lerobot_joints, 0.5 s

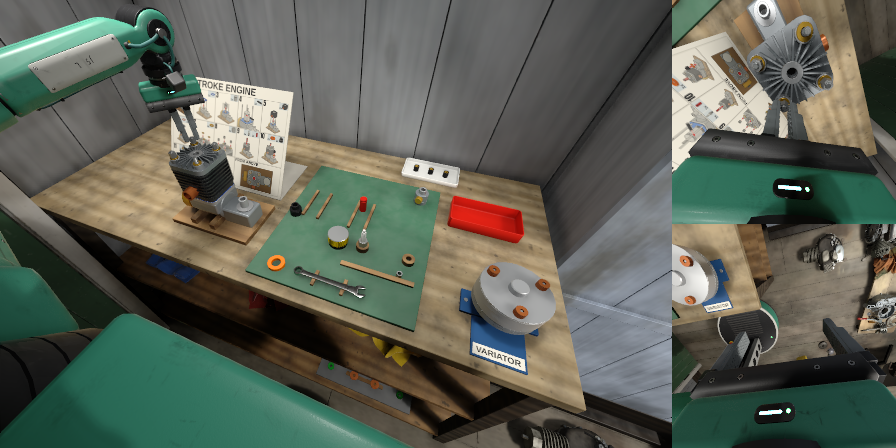R joints 150 83 -128 124 -72 104 -139, 397 -422 254, 0 0 -100, 0 -100 0, 110. L joints 123 73 -115 85 -81 97 -119, 557 579 225, 0 0 -100, -77 64 0, 12. Torso joints 577. Base. Head 22 46. Camera 128 30 548, 64 26 -73, 37 -93 0
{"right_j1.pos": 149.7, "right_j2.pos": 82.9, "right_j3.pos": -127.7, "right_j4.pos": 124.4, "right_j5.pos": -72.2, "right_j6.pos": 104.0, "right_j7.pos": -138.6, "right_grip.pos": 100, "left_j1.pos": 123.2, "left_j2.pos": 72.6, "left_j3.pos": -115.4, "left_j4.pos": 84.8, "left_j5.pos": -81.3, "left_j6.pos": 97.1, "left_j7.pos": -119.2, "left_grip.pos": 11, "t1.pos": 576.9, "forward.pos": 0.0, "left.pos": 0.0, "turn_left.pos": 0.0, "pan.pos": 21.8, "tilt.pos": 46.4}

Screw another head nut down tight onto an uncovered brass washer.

{"right_j1.pos": 149.7, "right_j2.pos": 82.8, "right_j3.pos": -127.7, "right_j4.pos": 124.3, "right_j5.pos": -72.1, "right_j6.pos": 104.1, "right_j7.pos": -138.6, "right_grip.pos": 100, "left_j1.pos": 122.7, "left_j2.pos": 72.6, "left_j3.pos": -114.8, "left_j4.pos": 84.8, "left_j5.pos": -81.3, "left_j6.pos": 97.2, "left_j7.pos": -159.5, "left_grip.pos": 24, "t1.pos": 576.0, "forward.pos": -0.1, "left.pos": 0.0, "turn_left.pos": 0.0, "pan.pos": 21.7, "tilt.pos": 46.4}
